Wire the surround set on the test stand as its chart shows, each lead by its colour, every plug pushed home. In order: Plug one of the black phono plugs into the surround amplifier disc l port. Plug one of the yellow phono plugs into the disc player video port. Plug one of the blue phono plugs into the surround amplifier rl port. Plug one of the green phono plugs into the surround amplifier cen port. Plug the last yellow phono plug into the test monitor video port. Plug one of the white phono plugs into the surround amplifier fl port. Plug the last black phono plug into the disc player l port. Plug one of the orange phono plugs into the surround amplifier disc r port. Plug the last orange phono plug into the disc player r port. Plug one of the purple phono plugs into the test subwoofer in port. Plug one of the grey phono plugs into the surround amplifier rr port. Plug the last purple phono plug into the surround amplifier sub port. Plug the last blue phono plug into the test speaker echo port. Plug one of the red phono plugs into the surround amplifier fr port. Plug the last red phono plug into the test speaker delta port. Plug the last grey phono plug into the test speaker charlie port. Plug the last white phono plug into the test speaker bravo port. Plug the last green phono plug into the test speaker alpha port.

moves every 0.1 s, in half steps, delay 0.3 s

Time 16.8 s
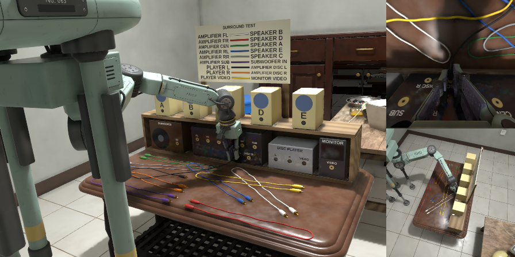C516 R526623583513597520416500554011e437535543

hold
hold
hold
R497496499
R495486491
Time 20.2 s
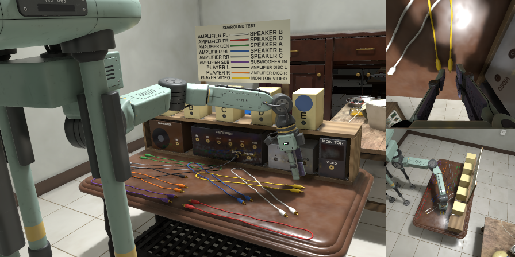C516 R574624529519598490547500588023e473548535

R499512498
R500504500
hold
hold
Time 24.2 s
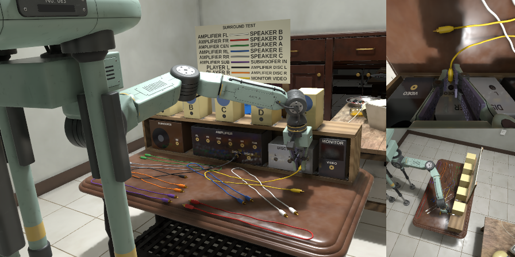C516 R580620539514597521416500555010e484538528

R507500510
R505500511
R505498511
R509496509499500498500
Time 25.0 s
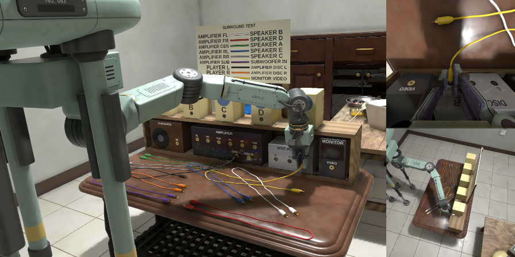C516 R582620543513597520416500555010e487541526

R512498514
R510498511
R500500500500500500500
R500500500500500500500
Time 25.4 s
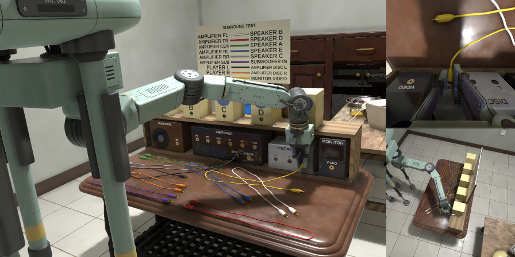C516 R583620544512597519416500555010e487542526

hold
hold
hold
hold
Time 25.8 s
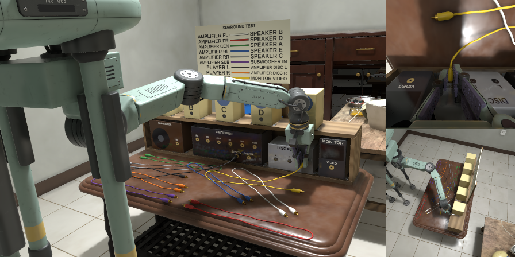C516 R583620544513597520416500555011e487541526

R502500499500500500512
R502498499
hold
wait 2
R496494496
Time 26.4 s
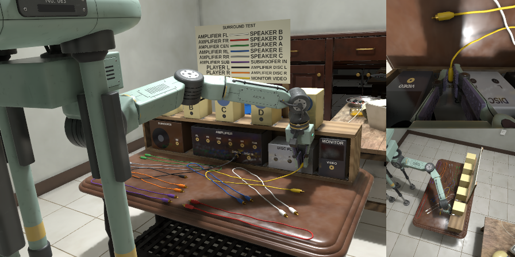C516 R584620544513597520416500555015e487541526

R489486488
R478480473500508500500
R463480458500522500500
R455484455498536501500e445468528
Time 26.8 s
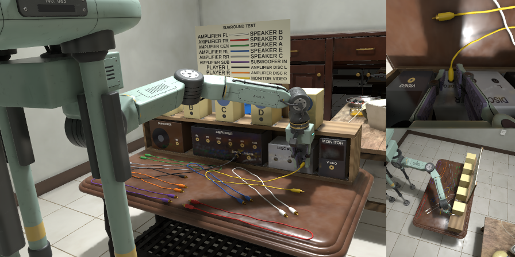C516 R583619544513597520416500555023e487541526

R452490459498552501500
R452494466498560501500
R452496471498562501500
R451496473498564501500e438496524
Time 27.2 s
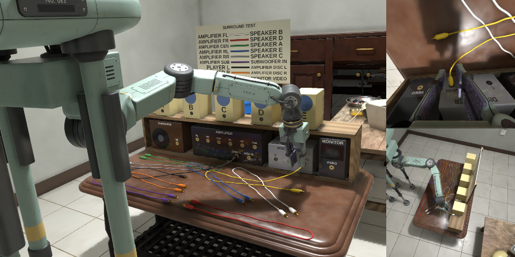C516 R576615536516597518426500567023e478535531

R450496476499564503500e443496520
R450496476499564503500e446502518
R451498478499562503500e450510516
R451498478498562501500e449510515
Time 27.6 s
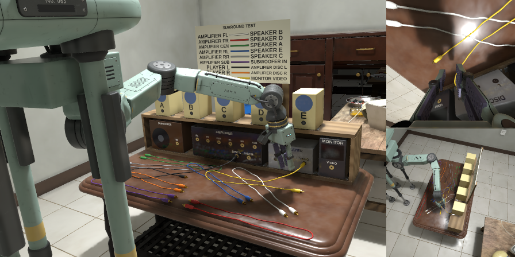C516 R565614529522597509464500593023e464534537

R451496478498564501500
R452496480499564503500
R452498480501564502500e463510507
R453500477501564502500e471510505
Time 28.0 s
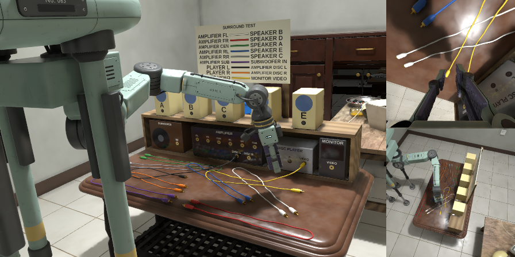C516 R556613525523597499505500600023e453535541

R455500478501562502500e471514505
R453504474498560501500e473514505
R448512472499556503500e475512504
R457520477501538502500e475512504
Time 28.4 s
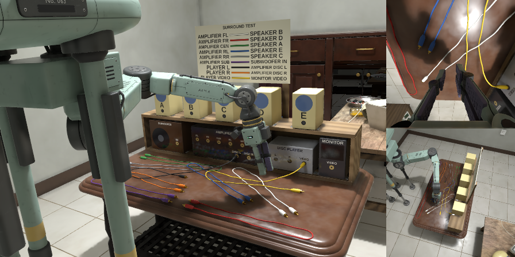C516 R544612520519598488556499583023e444537543

R471528483500518500500e481514503
R485522492
R494510496
hold
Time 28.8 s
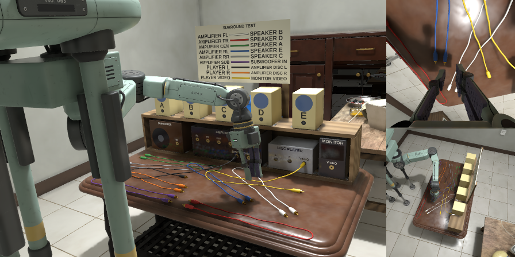C516 R533615514512598482583500555023e439540544

hold
hold
R496516504500506500500
R490536507500510500500
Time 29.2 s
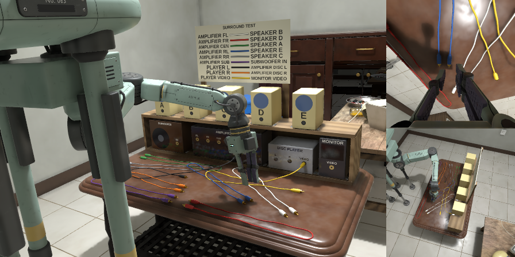C516 R531618513512598482584500554023e437542544

R488548508500508500500
R492548506500506500500e498520501
R496540504
R498530501
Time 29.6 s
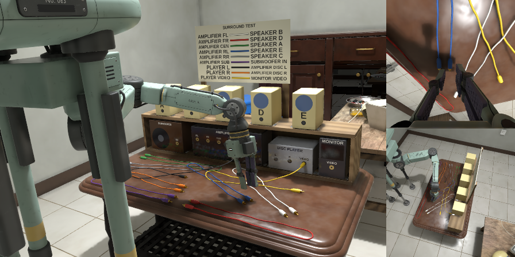C516 R530623514511598481587500550023e437544544

R500520500
R502510499
R500504500
hold
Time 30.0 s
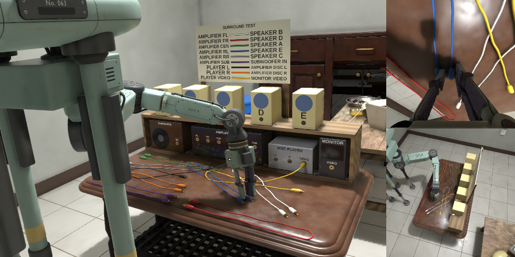C516 R529631515510598481588500548023e437548544

hold
R499502498500502500477
hold
R499502498498500501500
R500502500
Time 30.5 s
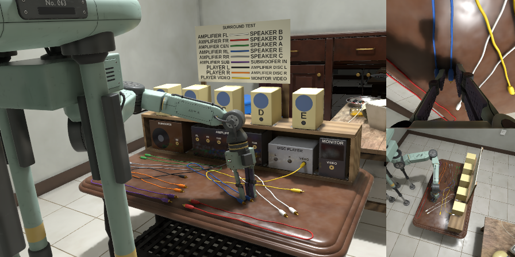C516 R529632515511598481588500548023e437549544

hold
hold
R500492500
R500476500
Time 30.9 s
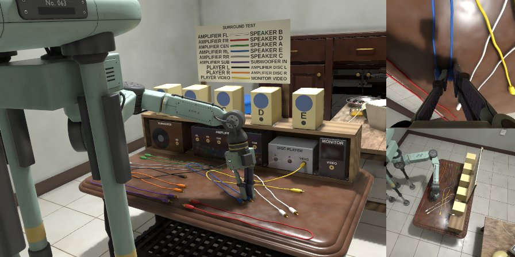C516 R529632515511598481588500548011e437549544

R499452503500494500500
R496426506500484500500e486456498
R492416520500468500500e471444497
R487430536500450500500e462452495
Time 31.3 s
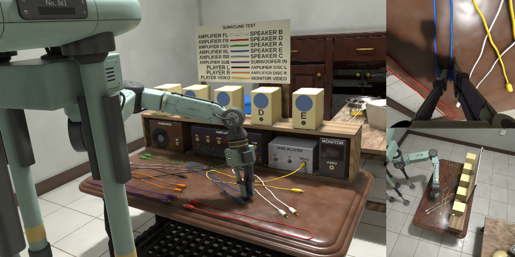C516 R529628515511598481588500548010e437548544

R481454550498438501500e450466494
R479470560497434499500e449470492
R478482567499434498500e455476491
R480490571500434500500e462480492
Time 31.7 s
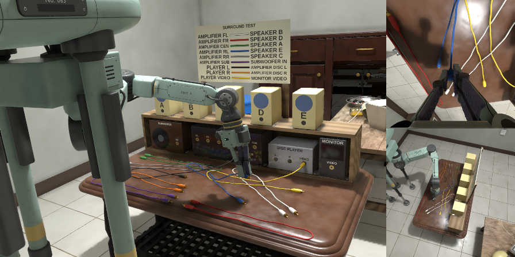C516 R527612520516598485570500572010e430538543

R481496570500434500500e471480492
R481500568500436500500e476480492
R480500571502434499500e480480492
R481498570502432499500e486482494
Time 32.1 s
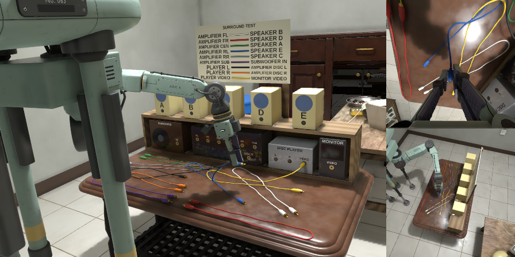C516 R522609535522597494526501597010e421533542

R485498568502432499500e496482496
R485500568500436500500e503484496
R487502572500434500500e510484497
R489502571502434499500e515488499
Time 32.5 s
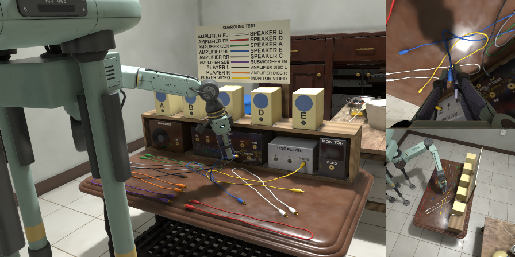C516 R519608549523597504481500598010e417529540

R493504575502436499500e521496503
R498506584502444499500e530502505
R504508579502460499500
R514506558502482499500
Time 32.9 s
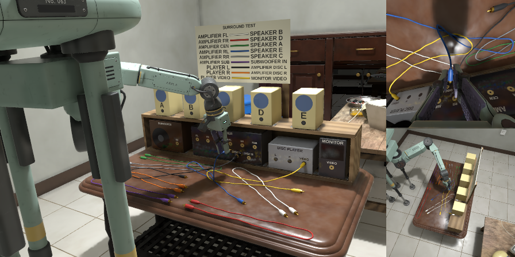C516 R516609566518597516432500573010e418526540

R513506534
R506502512
hold
R502500499500500500500
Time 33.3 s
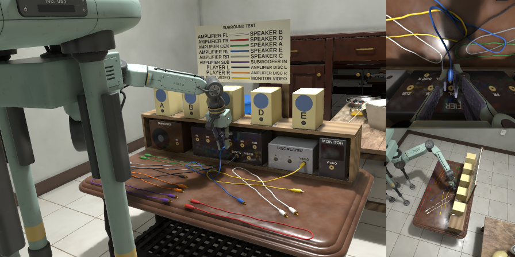C516 R517610580514597520416501555010e425529541

hold
hold
hold
R501500502
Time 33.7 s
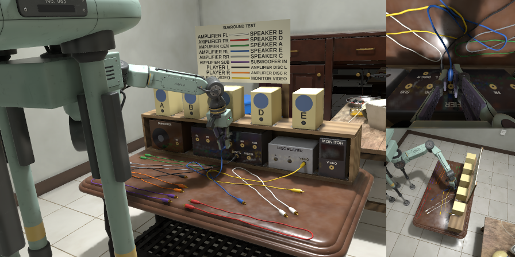C516 R518610582514597520416500555010e426529542

R504500507
R505500509
R505500509
R506500508
R507498510
R507498510
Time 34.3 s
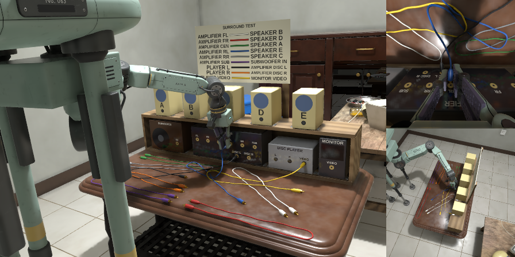C516 R518611583514597520416500555010e427530542

R508498512502500499500
R508498512
R509498513
R509498513
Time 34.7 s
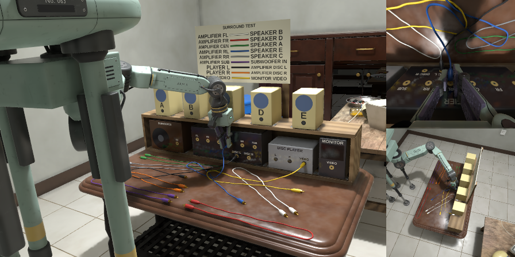C516 R519610584513597520416500555011e428531542

R509498513
R508498512
R509498513
R500500500500500500500
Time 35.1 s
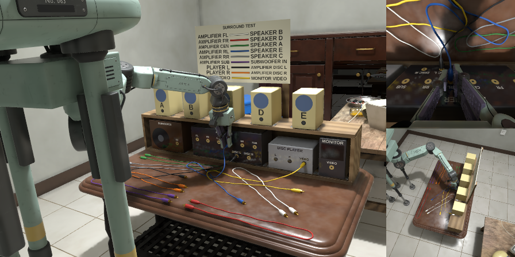C516 R520610586513597519416500555010e430532542

R500500500504500498500
hold
hold
hold
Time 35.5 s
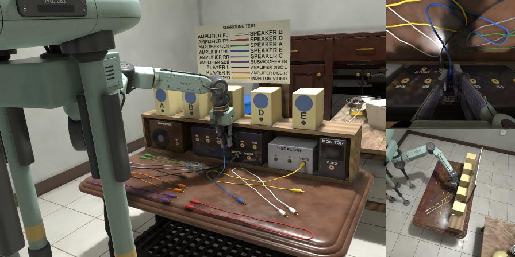C516 R520610586512598519416500555011e431532542

hold
R503500501501500497512
R503498501
hold
hold
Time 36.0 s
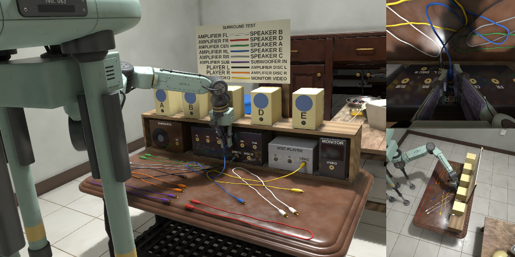C516 R520610586513597520416500555010e430532542

R497500499
R493492495
R486480489499500503500
R458478488499498503500
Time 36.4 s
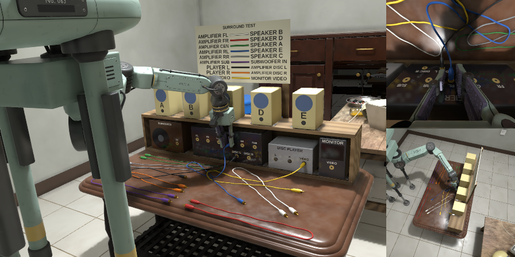C516 R521610586514597520416500555023e430532542

R428484490500492500500e435472486
R403492499498478501500e423472481
R395500513498464501500e429478480
R394506525498454501500e438484480
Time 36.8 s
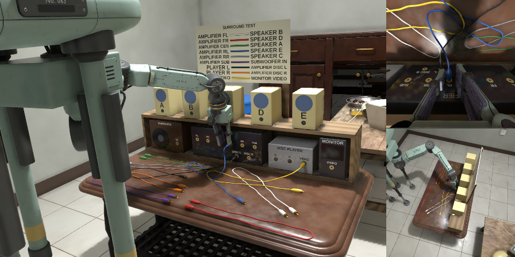C516 R516607584512597520416499554023e425529542

R396506530498446501500e448486481
R401506534498446501500e459492485
R404506542498446501500e466494486
R407508547500446500500e474496488
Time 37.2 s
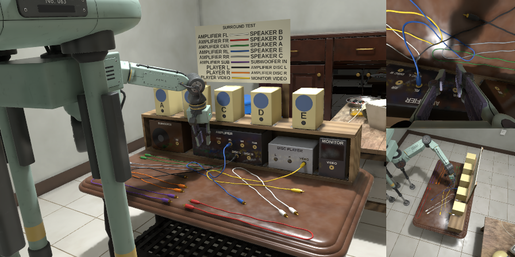C516 R497606586508597522407500537023e410524537

R410506552500448500500e479504493
R410506557498448501500e485508496
R415508558498448501500e494512501
R417508562500448500500e501516506
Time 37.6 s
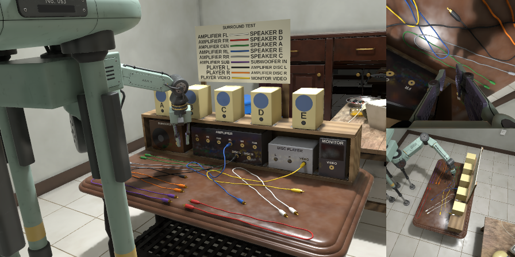C516 R473608595498597523400500491023e402523534

R421508565500448500500e509518509
R422510568501448502500
R424514572501450502500
R426520575500460500500
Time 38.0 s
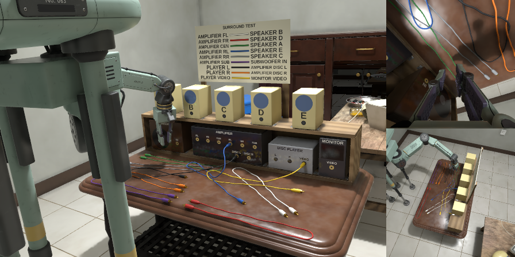C516 R454609609490598519412500453023e399526534

R431524577502472499500
R452528560503484501500
R478528540
R495518521
